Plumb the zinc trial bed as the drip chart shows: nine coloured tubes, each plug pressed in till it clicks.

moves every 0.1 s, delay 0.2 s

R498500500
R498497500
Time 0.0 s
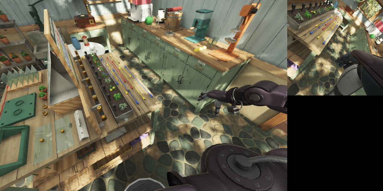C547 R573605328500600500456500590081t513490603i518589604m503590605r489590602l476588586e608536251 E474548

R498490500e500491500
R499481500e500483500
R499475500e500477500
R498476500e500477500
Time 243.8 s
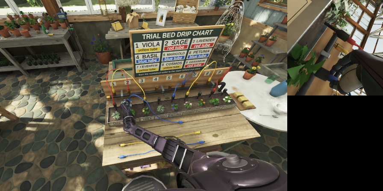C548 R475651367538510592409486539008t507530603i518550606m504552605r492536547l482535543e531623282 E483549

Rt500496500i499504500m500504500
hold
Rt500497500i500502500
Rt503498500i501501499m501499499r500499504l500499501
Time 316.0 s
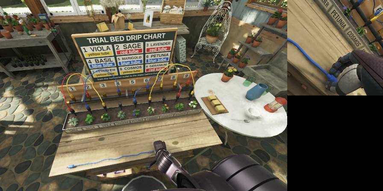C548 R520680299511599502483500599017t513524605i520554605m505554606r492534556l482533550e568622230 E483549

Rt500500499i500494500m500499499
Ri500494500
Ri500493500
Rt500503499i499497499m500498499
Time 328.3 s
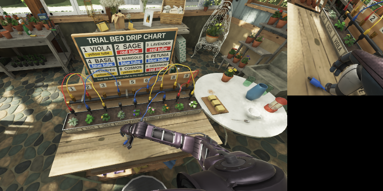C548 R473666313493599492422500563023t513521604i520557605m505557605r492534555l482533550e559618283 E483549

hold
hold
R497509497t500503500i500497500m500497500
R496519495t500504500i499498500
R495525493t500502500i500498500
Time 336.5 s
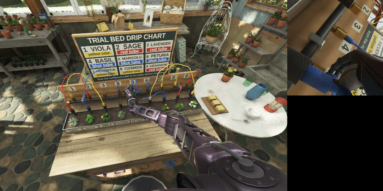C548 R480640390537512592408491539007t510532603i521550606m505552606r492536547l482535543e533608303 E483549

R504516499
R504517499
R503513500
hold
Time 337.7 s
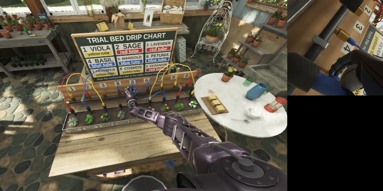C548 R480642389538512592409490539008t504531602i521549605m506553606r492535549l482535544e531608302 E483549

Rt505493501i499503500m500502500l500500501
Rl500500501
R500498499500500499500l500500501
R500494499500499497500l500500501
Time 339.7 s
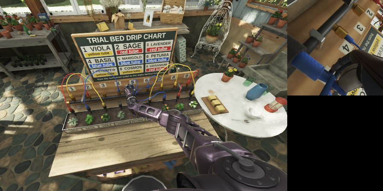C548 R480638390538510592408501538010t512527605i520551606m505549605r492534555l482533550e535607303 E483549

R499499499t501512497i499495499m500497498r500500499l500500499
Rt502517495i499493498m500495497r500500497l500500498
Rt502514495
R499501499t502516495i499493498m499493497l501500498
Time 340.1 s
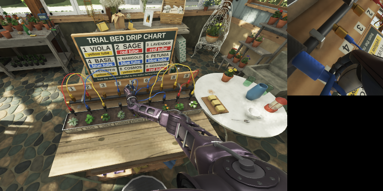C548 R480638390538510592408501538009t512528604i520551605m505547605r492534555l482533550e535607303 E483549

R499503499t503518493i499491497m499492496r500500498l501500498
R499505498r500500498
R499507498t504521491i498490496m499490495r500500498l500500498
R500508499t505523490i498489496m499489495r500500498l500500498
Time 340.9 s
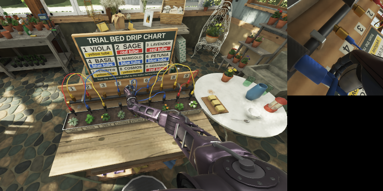C548 R480639391538509592408500538005t508530604i519550605m505547605r492533550l482533545e533607304 E483549

R500513499
R501512499t509525489i498488495m500487493r499501499l500501499
R501512499498500500500
R501511499
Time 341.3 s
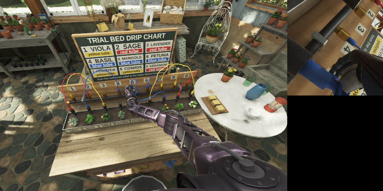C548 R479640391538509592408499538005t505531603i519550605m504548605r492534548l482534544e532607304 E483549

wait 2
R501510499
R501511499
R501513499
R501515499
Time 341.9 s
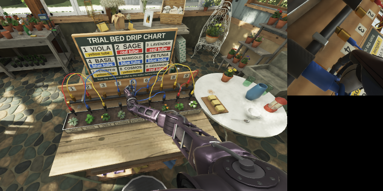C548 R479641391538509592408499538005t503531603i519550605m501548605r491535547l482535543e532608304 E483549

hold
hold
hold
R502509499
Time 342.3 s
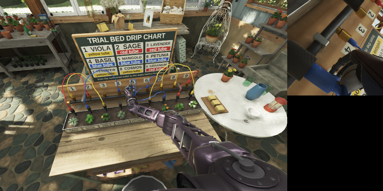C548 R479641391538509592408499538004t502532602i519550605m501549606r491535547l482535543e531608304 E483549

R504506499
R506505499
R507504499
R507504499
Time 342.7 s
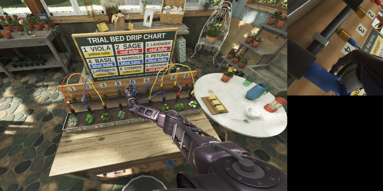C548 R479641391538509592408499538004t502532602i519550605m501549606r491535547l482535543e532608304 E483549

hold
hold
hold
hold
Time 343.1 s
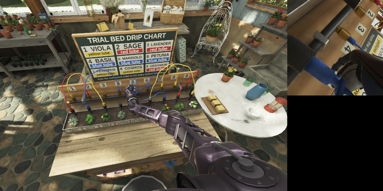C548 R481640390538510592407499538005t504533602i519552605m501549606r491535547l482535543e534608303 E483549

R505504501
R507502501
R508502501
hold
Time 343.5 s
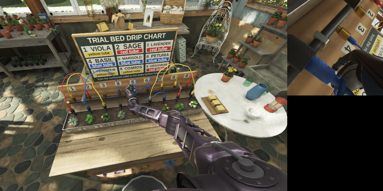C548 R481640390538510592407499538005t505533603i519552605m501549606r491535547l482535543e535608303 E483549

R504505500
R503508500
R503510500
R503511500
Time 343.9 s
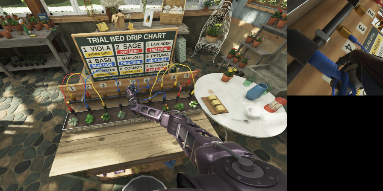C548 R482640390538510592407499538005t506533603i519553605m501547605r491535547l482535543e536608303 E483549

R503513500
R503513500
R503510500
hold
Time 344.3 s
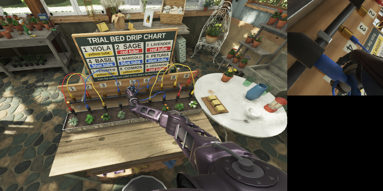C548 R482642391538510592407499538004t507534602i519554605m501547605r491535547l482535543e534608303 E483549

hold
R497504498
R494500498t507518491m503488494r500501500
R493500498t506511495i499489497m503492496r500500501l500500501
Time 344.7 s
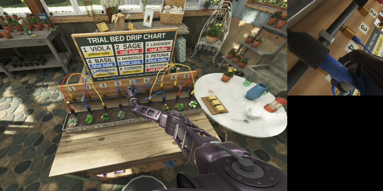C548 R483642391538509592408499538001t508537602i519553605m501547605r491535547l482535543e534608303 E483549

Rt504499500i500497499m503502499r500499503l501499505
Rt503490502i500503500m502509501r500500505l500499504
Rt502490502i500504500m501510501r500499504l500499505
Rt502490501i501504500m501509500r500500502
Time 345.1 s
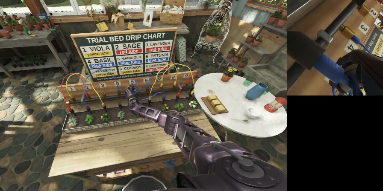C548 R481642391538510592408500539002t510533603i519551605m504546604r491535549l482534544e532608303 E483549

Rt501495500m501503500r500500502l501499502
Rt500499500r500500502
R500499497t500499500i500502500m500501500
R497496489r500500501e506500500
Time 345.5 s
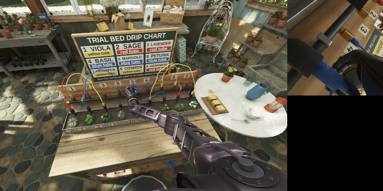C548 R481642391538510592408500538021t513522604i520555605m505556605r491535553l482533549e533608302 E483549

R494494479t500499500
R493491468501500501500r500499501
R495490460502499503500
R501489452503498506500
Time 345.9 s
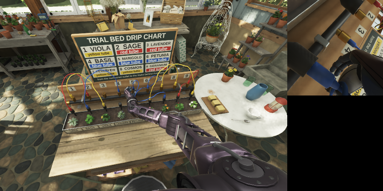C548 R480641387538510592408500538023t513522604i520557605m505557605r491534555l482533550e535608302 E483549

R507490447504498509500
R515489447505497512500e538511478
R521487449505495516500e543506478
R527485455505494518500e546501479
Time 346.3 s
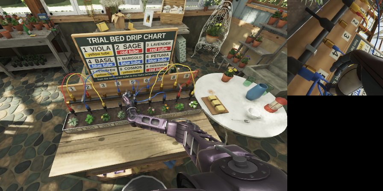C548 R480638370535511593407492536023t513522604i520557605m505557605r491533555l482532550e546614295 E483549

R530484461505493519500e546496480
R531484467505492518500
R532483470504491518500
R533483473502490518500
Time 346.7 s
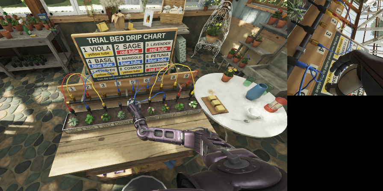C548 R490632352525512596409469528023t513522604i520557605m505557605r491533555l482532550e563614287 E483549

R533482476501489518500
R532482479499489517500
R532481482498489517500
R530481484497489517500
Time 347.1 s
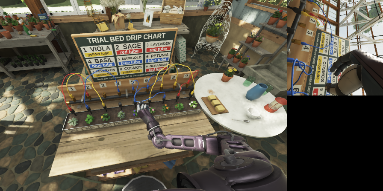C548 R501626342511514598416449517023t513522604i520557605m505557605r491533555l482532550e581607281 E483549

R529480487495488517500
R526480490493489516500
R524480493492489515500
R521480495491489514500
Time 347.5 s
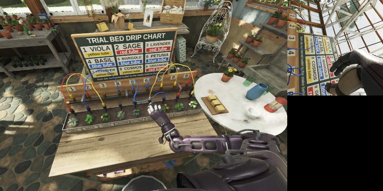C548 R513619335492518598428431507023t513522604i520557605m505557605r491533555l482532550e594594278 E483549

R519480498490490514500
R516480501488491514500
R513481503488491513500
R511481506487491512500
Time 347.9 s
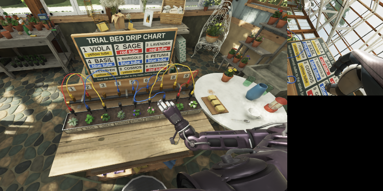C548 R523610332471527592445417507023t513522604i520557605m505557605r491533555l482532550e603579277 E483549

R508481508486492512500
R505481510485494511500
R503484510486495510500
R502487509489496508500
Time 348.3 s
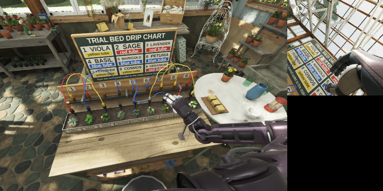C548 R527604333456535583457411515023t513522604i520557605m505557605r491533555l482532550e607566276 E483549

R500490508492497506500
R499493506494499504500
R499495504496499502500
R499496503497499502500
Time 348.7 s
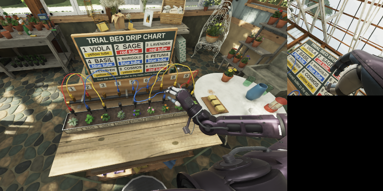C548 R528598337445543572468410529023t513522604i520557605m505557605r491533555l482532550e608560275 E483549

R498497503497499502500
R498498502
hold
hold
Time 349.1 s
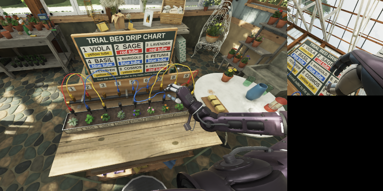C548 R528596338443545568470411534023t513522604i520557605m505557605r491533555l482532550e608559275 E483549

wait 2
R498501501499501500500
R496503504498502499500
R493505507497504499500
R491507509495505498500
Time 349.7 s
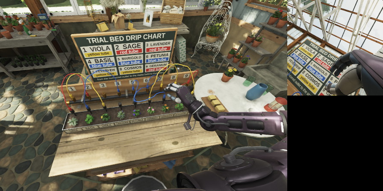C548 R528596339443546568471411535023t513522604i520557605m505557605r491533555l482532550e608559275 E483549

R489510509493506498500
R488512509491506497500e496521501
R487514507489506498500e496526498
R488515503487505498500e496528494
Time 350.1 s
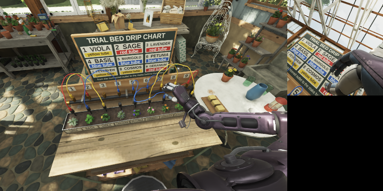C548 R525599342448551568471414542023t513522604i520557605m505557605r491533555l482532550e607563277 E483549

R487514500486503499500e496528492
R488513496485500500500e496529487
R490510492486499502500e496530482
R493505489487497504500e497529476
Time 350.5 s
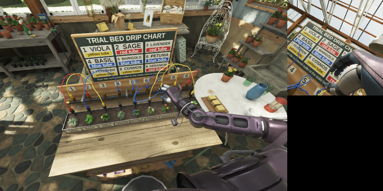C548 R521605344454564562473423558023t513522604i520557605m505557605r491533555l482532550e605575275 E483549

R496502487490495505500e496528472
R498499486495492505500e495526469
R500497488503490502500e495523471
R502493493510490500500e495518476
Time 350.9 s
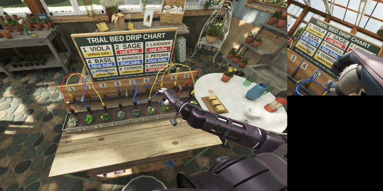C548 R518608340448571548473434570023t513522604i520557605m505557605r491533555l482532550e604586267 E483549

R504490497514492500500e495514480
R507487500516496501500e495511482
R511485502517499501500e496509483
R513485503516501501500
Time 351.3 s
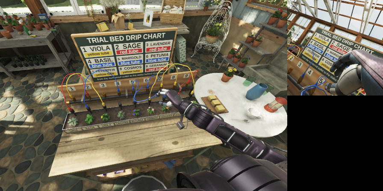C548 R519605336441566547466427559023t513522604i520557605m505557605r491533555l482532550e602594257 E483549

R514486503514503501500
R512487503512504502500e496506488
R510490503510504501500
R508493503507503501500
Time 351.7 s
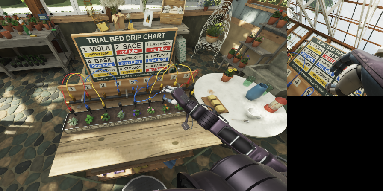C548 R525599338440553560468415542023t513522604i520557605m505557605r491533555l482532550e600597251 E483549

R504497502504502500500
hold
hold
hold
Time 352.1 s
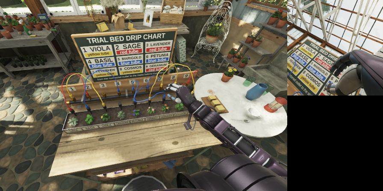C548 R528596339442546568471411535023t513522604i520557605m505557605r491533555l482532550e599598248 E483549

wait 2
B499503498
B496508495
R498499499 B492515490
B489522485
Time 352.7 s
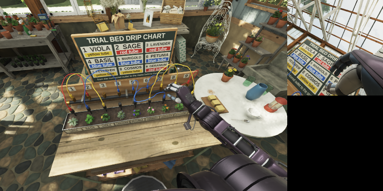C548 R528596339442545568471411535023t513522604i520557605m505557605r491533555l482532550e599599248 E483549

B486530480
B483536476
B480542472
B478547469
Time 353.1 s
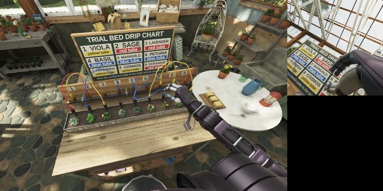C548 R528596339442545568471411535023t513522604i520557605m505557605r491533555l482532550e598599248 E483549

B476552465
B474556462
B472559460
B471564458
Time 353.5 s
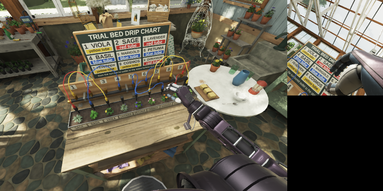C548 R528596339442545568471411535023t513522604i520557605m505557605r491533555l482532550e598599248 E483549

B470566456
B469567455
B469568455
B469568455
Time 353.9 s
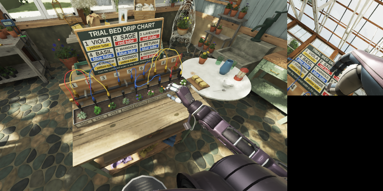C548 R528596339442545568471411535023t513522604i520557605m505557605r491533555l482532550e596599244 E483549

B470567455
B471564457
B471563458
B472559461
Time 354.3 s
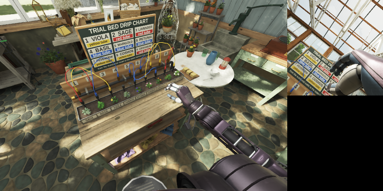C548 R528596339443545568471411534023t513522604i520557605m505557605r491533555l482532550e599599249 E483549

B475555464
B477551466
B479545469
B481539473
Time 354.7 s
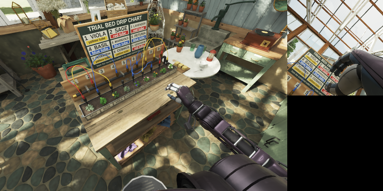C548 R529596339443545568471411534023t513522604i520557605m505557605r491533555l482532550e597598245 E483549

B484533478
B487527483
B490520487
B494512492
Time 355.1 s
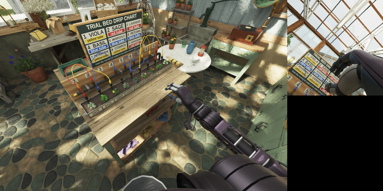C548 R529596339443545568471411534023t513522604i520557605m505557605r491533555l482532550e600598249 E483549

B497505496
B500505497
B500510493
B501519487
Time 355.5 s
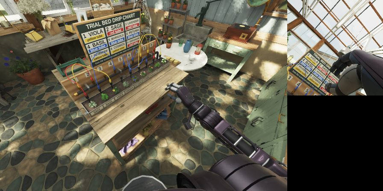C548 R529596339443545568471411535023t513522604i520557605m505557605r491533555l482532550e600598249 E483549

B501528480
B501537475
B501543470
B502550465
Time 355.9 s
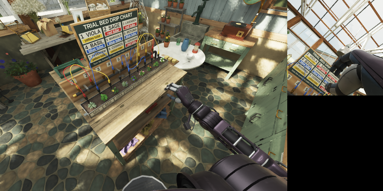C548 R527596339442545568471411535023t513522604i520557605m505557605r491533555l482532550e597599248 E483549

B503556461
B503562457
B503566454
B503570452
